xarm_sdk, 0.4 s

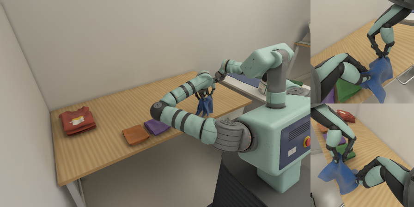R 508 -57 935, -29 20 -94, 88 45 -17, 0, tips 12 29 104, 18 40 105, 4 42 103. L 487 17 936, -16 -32 -93, -99 2 17, 5, tips 16 -26 105, 18 -42 106, 4 -45 103. Base. Camera -200 691 1523, 74 -38 -55, -48 -88 -4
right.set_servo_cartesian([507.6, -57.5, 934.6, -169.6, -17.9, 113.7])
right.set_gripper_position(0)
right.move_thumb(12.3, 29.4, 104.4)
right.move_index(18.2, 40.3, 104.9)
right.move_middle(4.3, 41.8, 102.5)
left.set_servo_cartesian([487.4, 16.6, 935.8, 169.9, -18.3, -87.8])
left.set_gripper_position(48)
left.move_thumb(16.1, -26.4, 104.7)
left.move_index(18.2, -42.1, 105.5)
left.move_middle(3.6, -44.9, 103.0)
base.move(0.0, 0.0, 0.0)

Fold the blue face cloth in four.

right.set_servo_cartesian([450.1, -53.7, 932.1, -163.0, -19.0, 104.1])
right.set_gripper_position(1)
right.move_thumb(17.3, 63.5, 86.1)
right.move_index(14.3, 16.6, 90.7)
right.move_middle(4.2, 36.3, 99.6)
left.set_servo_cartesian([441.4, 22.3, 932.9, 163.3, -19.4, -93.6])
left.set_gripper_position(4)
left.move_thumb(17.2, -61.3, 87.1)
left.move_index(14.0, -16.4, 90.6)
left.move_middle(3.7, -39.1, 99.6)
base.move(-0.1, 0.0, 0.0)
